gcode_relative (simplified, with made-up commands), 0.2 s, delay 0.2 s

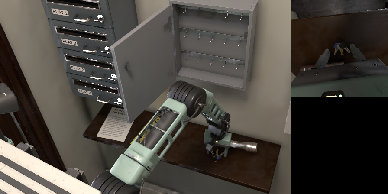R 793 -190 940, 0 1 -100, -25 97 1, 66. Camera -153 -586 2272, 57 45 -69, 53 -84 -12

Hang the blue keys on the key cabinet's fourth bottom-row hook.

G91 G1 X-0.9 Y0.6 Z-4.0
